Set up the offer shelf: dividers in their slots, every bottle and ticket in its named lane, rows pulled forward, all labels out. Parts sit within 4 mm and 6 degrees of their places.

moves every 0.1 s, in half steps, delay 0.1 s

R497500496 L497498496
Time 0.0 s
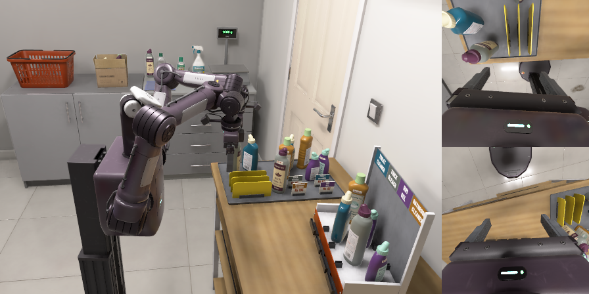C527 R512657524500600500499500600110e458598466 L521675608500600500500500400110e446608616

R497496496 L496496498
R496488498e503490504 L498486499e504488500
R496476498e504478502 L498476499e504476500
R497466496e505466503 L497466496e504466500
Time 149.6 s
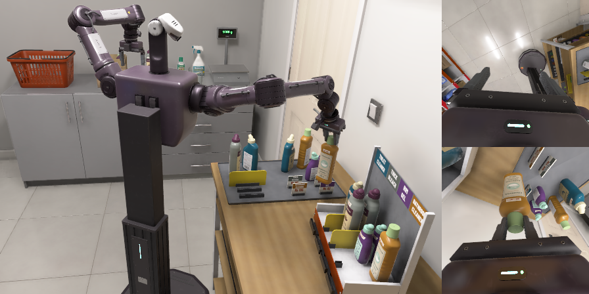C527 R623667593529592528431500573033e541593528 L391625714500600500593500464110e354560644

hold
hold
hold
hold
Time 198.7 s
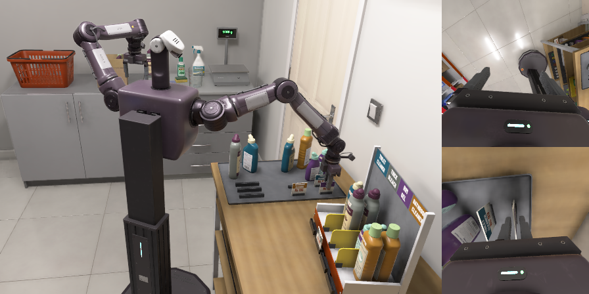C527 R631731605500600500515500401018e566614598 L392642715500600500593500464110e356576648

hold
hold
R496498498500500500482
hold
hold
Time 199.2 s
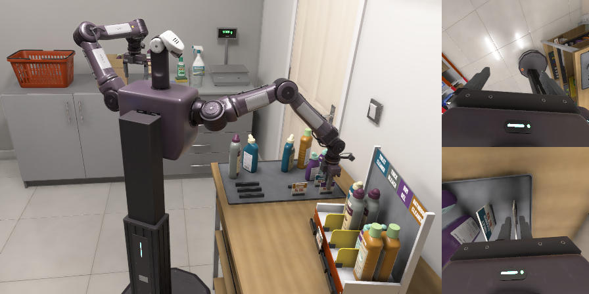C527 R631731605500600500515500401018e566614598 L392642715500600500593500464110e356576648

hold
hold
hold
R498496500
R498484500
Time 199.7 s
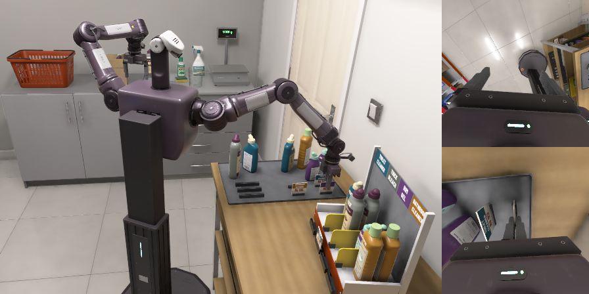C527 R631731605500600500515500401003e566614598 L392642715500600500593500464110e356576648

R498470498
R496460496500502500500
R491456493498504500500
R480466482500508500500
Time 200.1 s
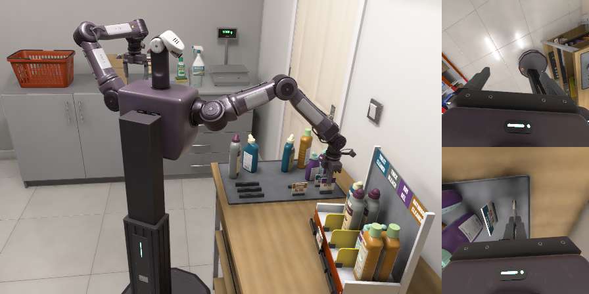C527 R631725605500600500514500401003e565610597 L392642715500600500593500464110e356576648

R469480469500516500500
R455492452500524500500
R444494442500530500500
R435494434500534500500
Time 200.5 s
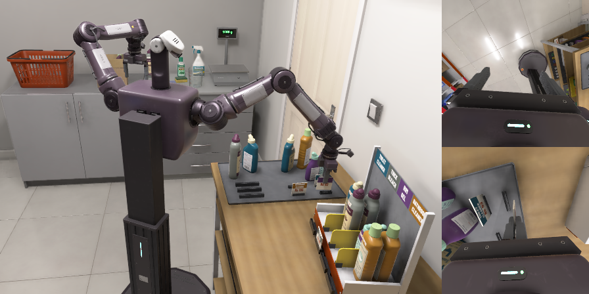C527 R624721597500600500500500400003e562602594 L392642715500600500593500464110e356576648

R430492431498536500500
R428490429498536502500e477462476
R428490429500536502500e477466476
R430490429500536500500e477470472
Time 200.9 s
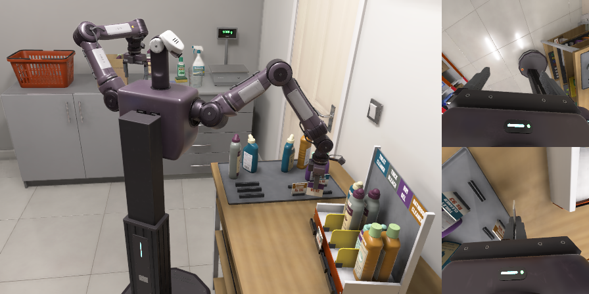C527 R609720582500600500472500404003e557592587 L392641715500600500593500464110e356575648

R434490426500538500500e477472472
R439490420500538500500e481478472
R447492417500536500500
R460494410500536500500
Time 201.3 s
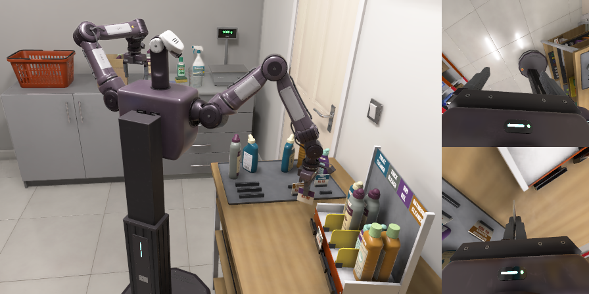C527 R595718565500600500446500416003e552586581 L392642715500600500593500464110e357575648

R472496404500536502500
R482496401500536502500
R487496399498536500500
R491498398498536500500e506516463
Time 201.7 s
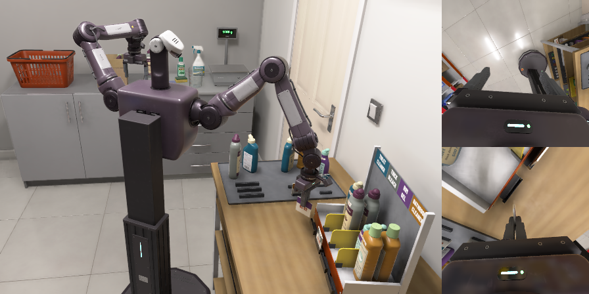C527 R590717545499600500425500434003e550586572 L392642715500600500593500464110e357575648

R493498396500536500500e508520459
R495496398500538498500e505522453
R496498400500538498500
R500500400500536500500
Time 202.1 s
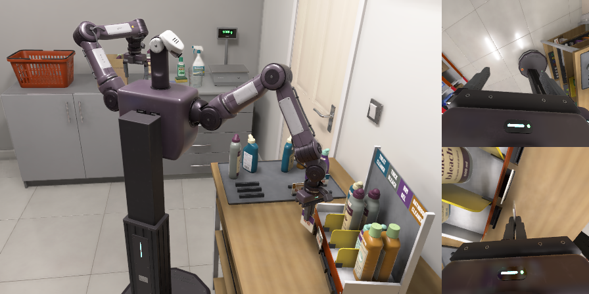C527 R589717522500600500409500458003e551590562 L392642715500600500593500464110e357575648

R508502401500536500500
R518504406498536500500
R527508411498534500500
R531510426500530498500
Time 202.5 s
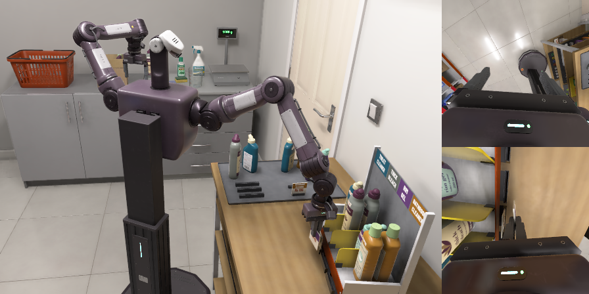C527 R592718501499600500401499485003e552598549 L392642715500600500593500464110e357575649

R530512443500526498500
R524508459498518500500
R514504476498510500500
R505500489
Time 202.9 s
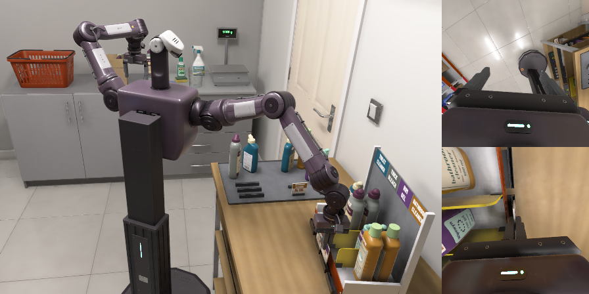C527 R599721489499600500400499502003e552608540 L392641715500600500593500464110e357575649

R500498498500502498500
hold
hold
hold
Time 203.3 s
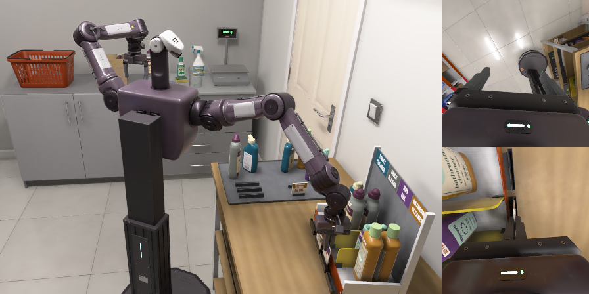C527 R599721489500600500400500503003e552609540 L392642715500600500593500464110e357575649

R498502498
R498508498502498500500
R496510498
R496510500
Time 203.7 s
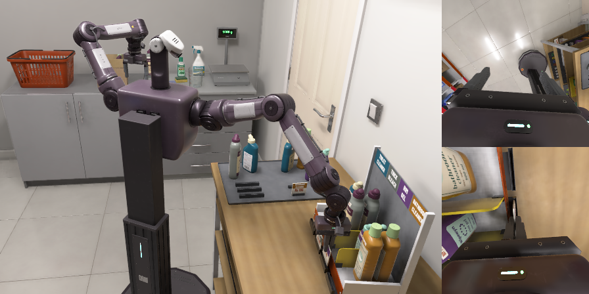C527 R599722489500600501400500503003e552610539 L392642715500600500593500464110e357575649

R498510500500500498500
R498510498
R496510498
R496508498
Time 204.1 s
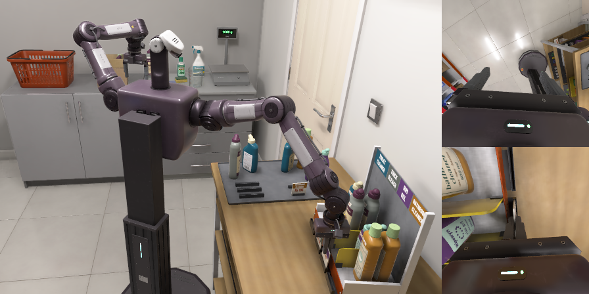C527 R599725489500600501400500502003e552611538 L392642715500600500593500464110e357575649

R498508498
R498510500
R496510500
R496510498
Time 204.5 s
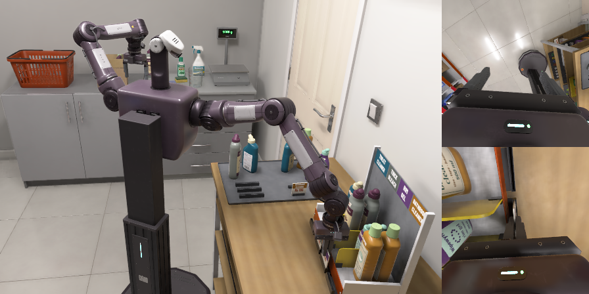C527 R599727489500600501400500502003e552613538 L392642715500600500593500464110e357575649

R498508498
R498504500
hold
hold
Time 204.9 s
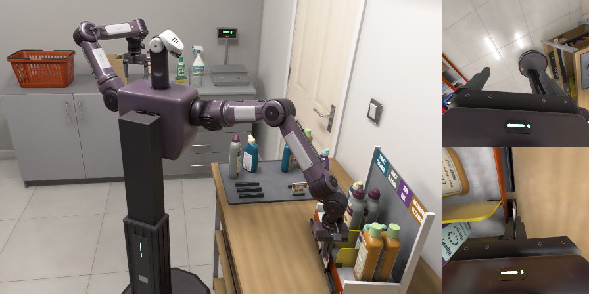C527 R599728489501600500400501502003e553614538 L392642715500600500593500464110e357575649

hold
hold
R496502500502500500510
hold
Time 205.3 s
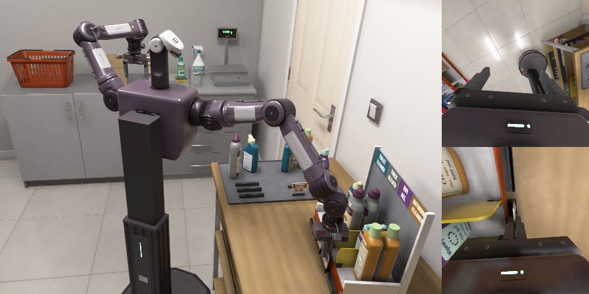C527 R599728489500600500400500502003e553614538 L392642715500600500593500464110e357575649

hold
R498502500
hold
hold
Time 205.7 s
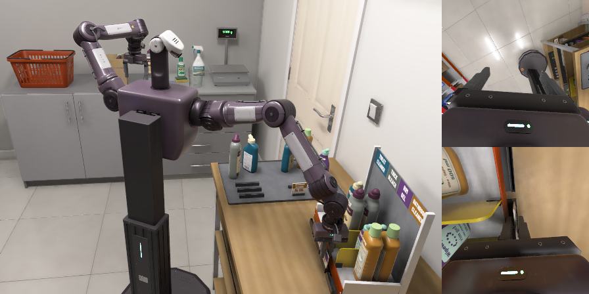C527 R599729489500600501400500502013e553614537 L392642715500600500593500464110e357575649

R496490498
R496476498
R496462500
R496450500
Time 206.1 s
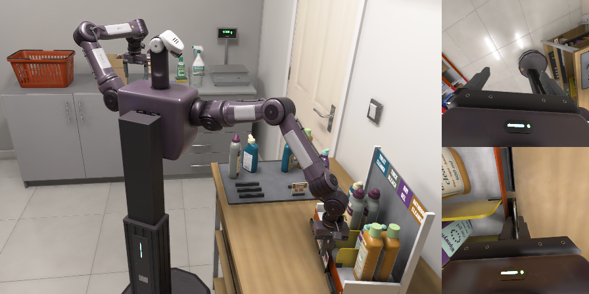C527 R599726489501600501400500502013e552613538 L392642715500600500593500464110e357575649

R493448507
R484456520500502500500
R477468547
R478476577e499446552
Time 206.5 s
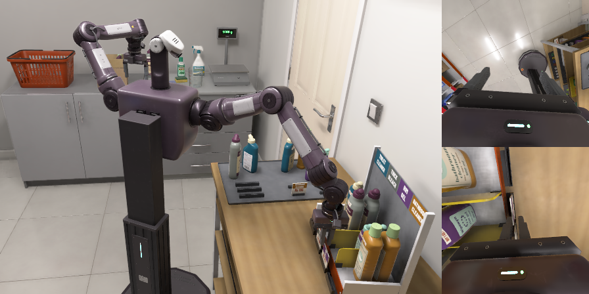C527 R597716492501600500400501503013e550604541 L392642715500600500593500464110e357575649

R484480598500502500500e498446559
R495484607
R505484608500502500500
R511484605500504502500
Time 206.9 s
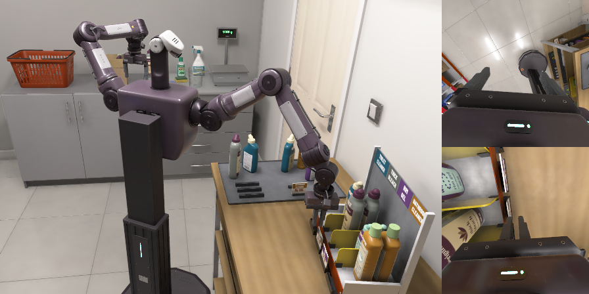C527 R595712514501600500400501504013e549592553 L392642715500600500593500464110e357575649

R513484605502504502500
R517484605
R519482605500502500500
R519482607500504500500e494482539
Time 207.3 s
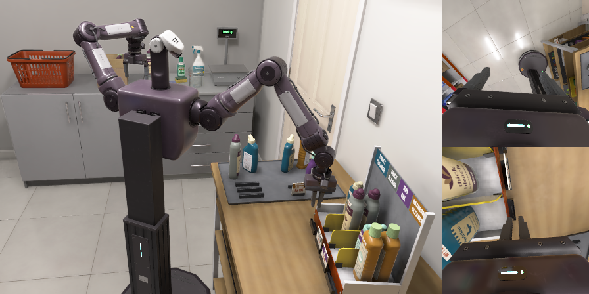C527 R599708538500600500400500507013e547585562 L392642715500600500593500464110e357575648

R521484606e498488536
R521484604502502500500e499492530
R523482604502502500500e501494528
R521482604500504500500e503496528
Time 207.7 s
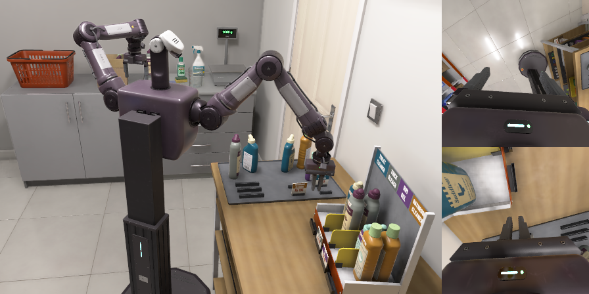C527 R604705562500600500400500509013e546582569 L392642715500600500593500464110e357575648

R521482602e506502517
R521484604502502500500e512510499
R521484604502502500500e519520488
R523482604500502500500e527528491
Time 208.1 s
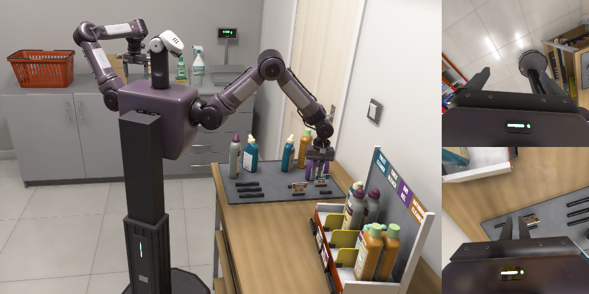C527 R609702585500600500401500511013e547582573 L392642715500600500593500464110e357575648

R523482604500502500500e530530513
R523482604500504500500
R521484606
R521484606
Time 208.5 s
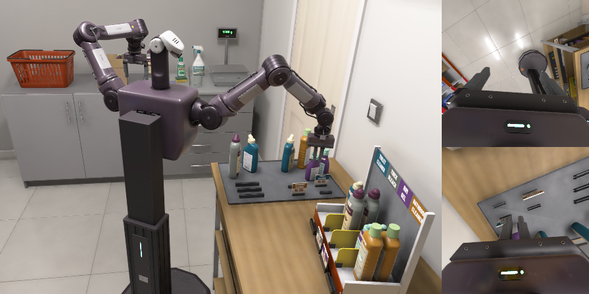C527 R615698609500600500401500513013e553588576 L392641715500600500593500464110e357576648

R519484603502502500500
R518482597
R514486577502502498500
R509490551
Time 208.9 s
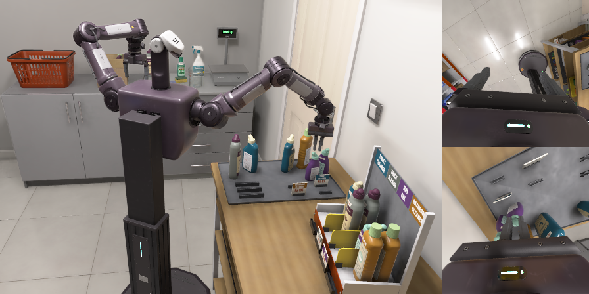C527 R620695631499600500401499515013e556593590 L392642715500600500593500464110e356576648

R505494526
R499496508500500500500
hold
hold
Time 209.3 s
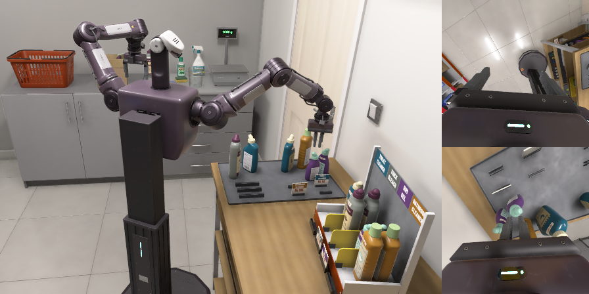C527 R621694636500600500401500515013e557595595 L392642715500600500593500464110e356576648

hold
R498498498500500500540
R498498498500500500540
R498498498500500500540
R496498498500500500540
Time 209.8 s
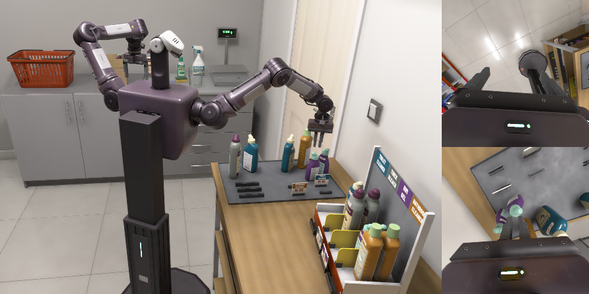C527 R621694636500600500401500515013e557595595 L392642715500600500593500464110e356576648

R496496498500500500540
R498496498502500500532
hold
hold
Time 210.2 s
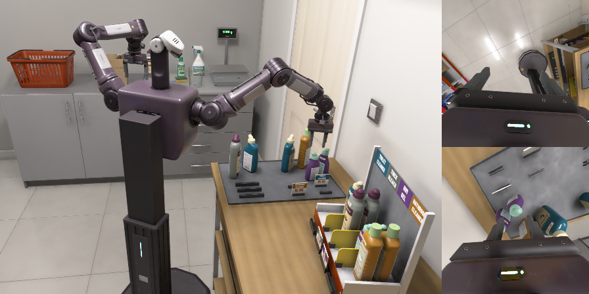C527 R621694637499600500401499515053e557595595 L392642715500600500593500464110e356576648

hold
R496498498
R496504498
R498514498500500498500
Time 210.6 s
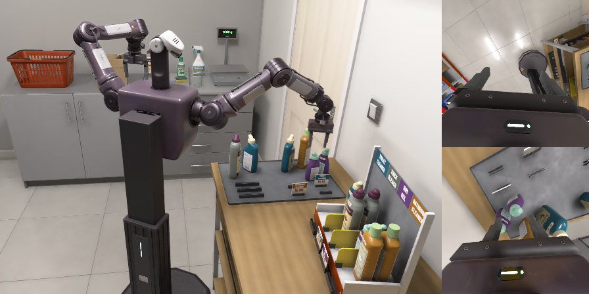C527 R621694636499600501401499515059e557595595 L392642715500600500593500464110e356576648

R498528498
R498542498
R500548498e512524517
R498544498
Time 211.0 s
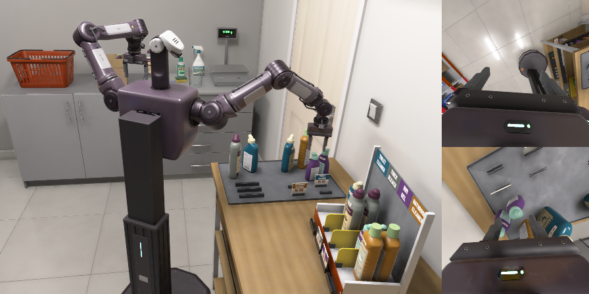C527 R621701636500600500401500515059e559598595 L392642715500600500593500464110e356576648

R496534498
R496526498
R496514498
hold
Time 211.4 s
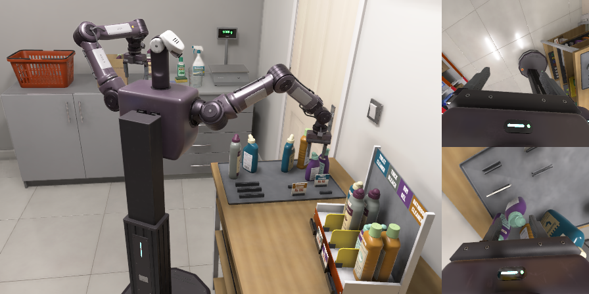C527 R621709637500600500401500515059e561602597 L392642715500600500593500464110e356576648

R498498498
R498498498
hold
R496498498500500500470
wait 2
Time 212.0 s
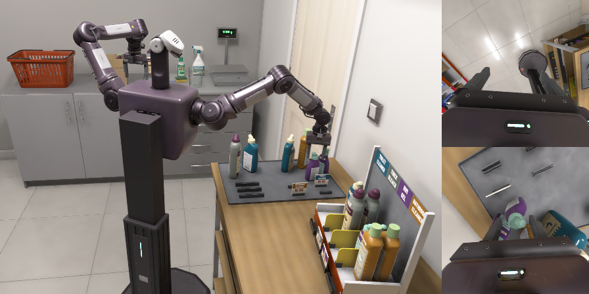C527 R621710637500600500401500515059e561602597 L392642715500600500593500464110e356576648

R498496498
hold
hold
R496490498
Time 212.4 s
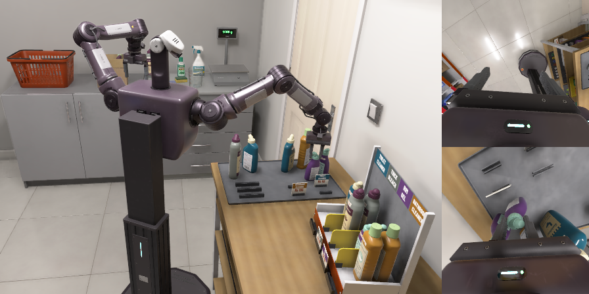C527 R621710636500600500401500515034e561602597 L392642715500600500593500464110e356576648

R496478498
R498462498
R496446496
R489434487500496500500
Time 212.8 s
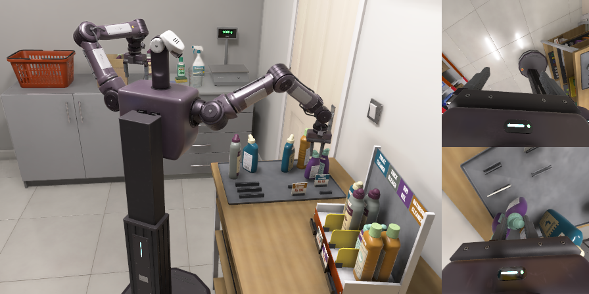C527 R622706636500600500401500515034e560600596 L392642715500600500593500464110e356576648

R481426470500490500500
R472430447500482500500e475456452
R470440421500478500500e480464428
R470454405498476500500e483476417
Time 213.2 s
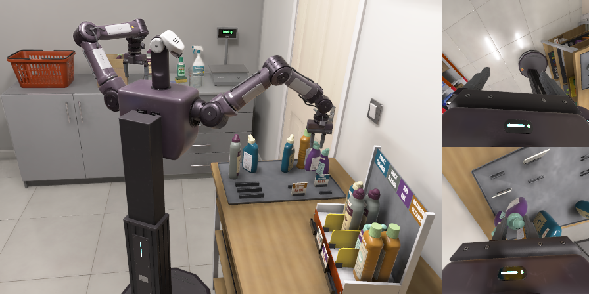C527 R618692630500600501400500508034e555590589 L392642715500600500593500464110e356576648

R473468396498476500500e478480424
R479480394500476500500e476486428
R481484393500476500500e476494426
R479488396498476500500e475498430
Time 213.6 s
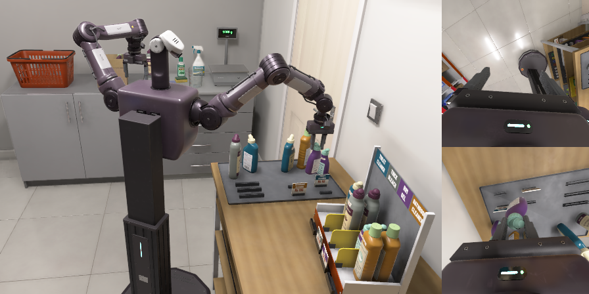C527 R613685608500600501401500489034e550585569 L392641715500600500593500464110e356575648

R479490394498476500500e473502430
R479490392500476500500e471506431
R479492392500474500500e469508437
R479494392498474500500e469512439
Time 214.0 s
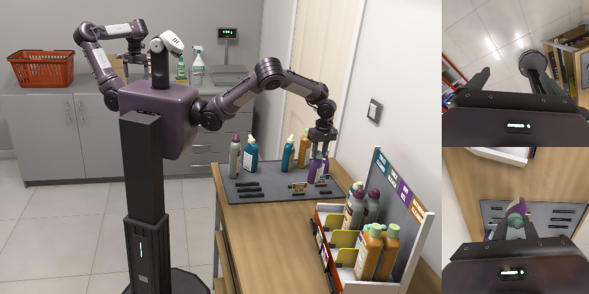C527 R609683585500600501404500471034e543586553 L392642715500600500593500464110e357575648

R479494392498476500500e469520439
R477498394500476500500e467514449
R477500394500476500500e465510457
R477500394498478500500e466508463
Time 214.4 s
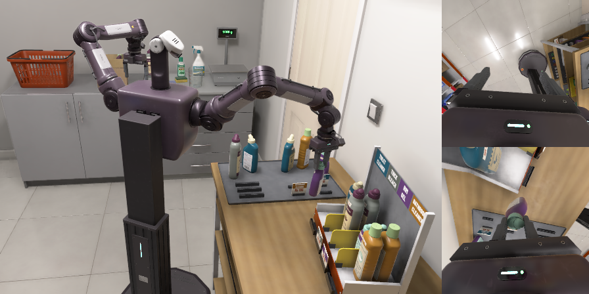C527 R605683561500600501411500454034e535589539 L392642715500600500593500464110e357576648

R477502394498478500500
R477504394500478500500
R479502396500478498500
R481502399498480498500
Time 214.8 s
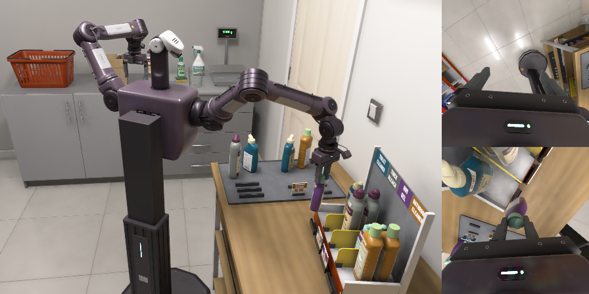C527 R600684538499600501421500439034e528589533 L392642715500600500593500464110e357575648

R484500403498482500500e493504491
R486498401500484500500e497508490
R485498397500484500500e504506496
R487494397498484500500
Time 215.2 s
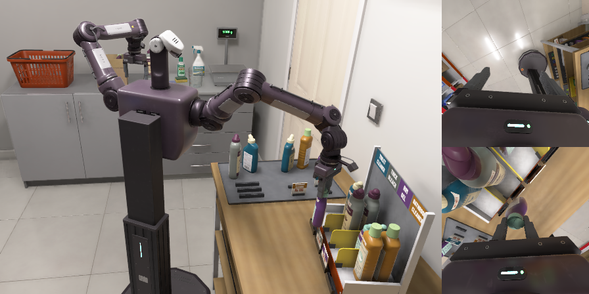C527 R597684516500600501430500429034e525590531 L392642715500600500593500464110e357575649

R494492406498484500500
R500492428500486500500
R503494453500492498500
R503496476500496498500
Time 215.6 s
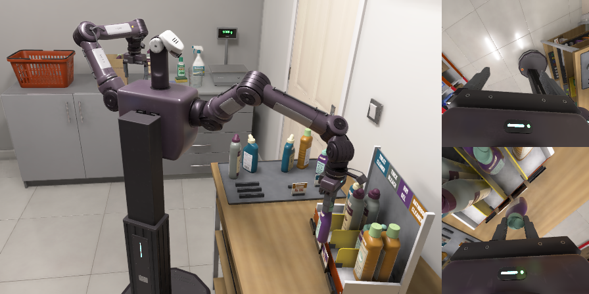C527 R596684496499600500439500421034e529592532 L392642715500600500593500464110e357575649

R499496490
hold
hold
hold
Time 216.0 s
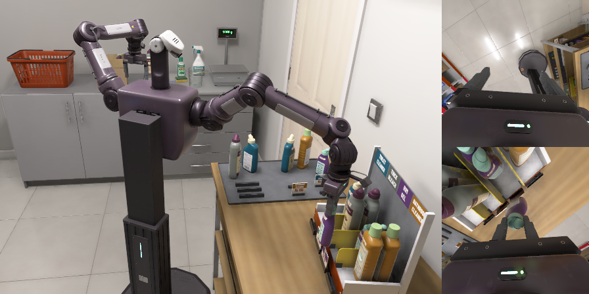C527 R597683493500600500440500420034e530593532 L392642715500600500593500464110e357575649

hold
R498500500
hold
hold
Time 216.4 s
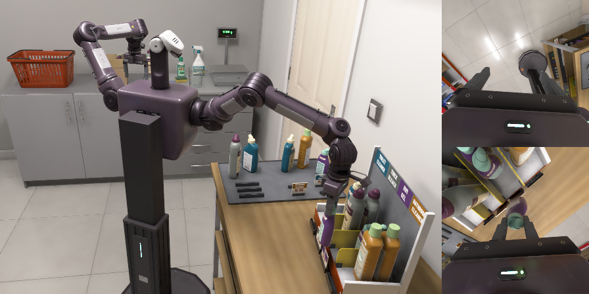C527 R597684493500600500440500420034e530593532 L392642715500600500593500464110e357575649

hold
R501498490500498500500
R510498483502496498500
R530504479506496497500
R546512477508496497500
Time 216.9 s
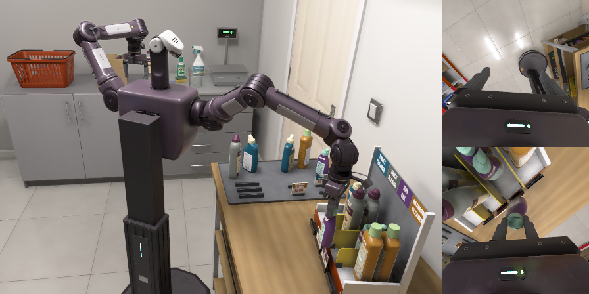C527 R599684491501600501441501419034e532594532 L392642715500600500593500464110e357575649

R557520484504494498500
R559522492500494498500
R552524497
R540524500500498498500
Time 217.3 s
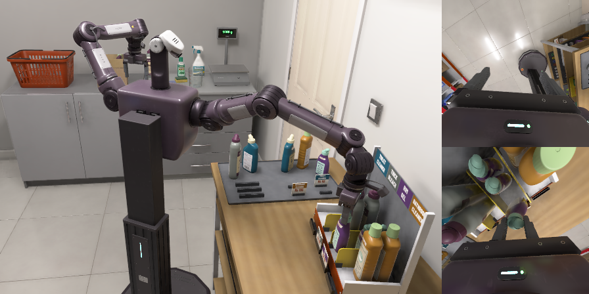C527 R611688488501600505445505417034e544605534 L392641715500600500593500464110e357575649

R528524501
R520522498
R512520497
R506520497
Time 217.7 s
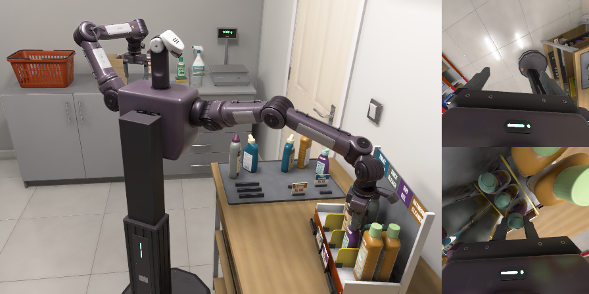C527 R619694488502600505446505416034e551614536 L392642715500600500593500464110e357575649

R500518500
R498512500
R496504500
hold
